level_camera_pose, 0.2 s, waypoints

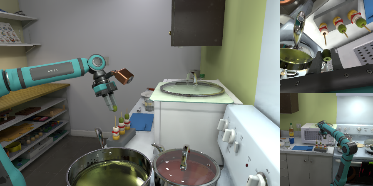R -133 289 927, 36 91 -21, 52 -1 86, 24. Base. Camera 491, 0 23 97, 100 2 0
R467572482536591479552499586024 B500500500

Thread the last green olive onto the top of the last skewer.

R466576482536591479552499586021
